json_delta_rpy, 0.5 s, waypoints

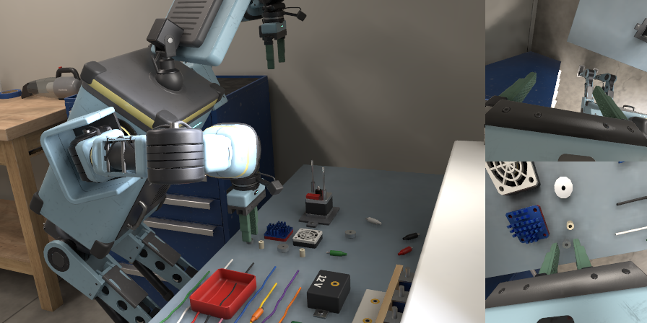R 377 -120 26, 0 0 -100, -10 -99 0, 28. L 309 417 342, 0 0 -100, 0 -100 0, 110. Base. Camera 783 -1174 599, -34 88 -33, 94 33 -9

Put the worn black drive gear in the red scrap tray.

{"right": {"position": {"x": 73.0, "y": 96.0, "z": 143.6}, "rotation": {"roll": -0.5, "pitch": -0.2, "yaw": 0.0}}, "left": {"position": {"x": -0.2, "y": 0.1, "z": 0.0}}, "base": {"forward": 0.0, "left": -0.1, "turn_left": 0.0}}
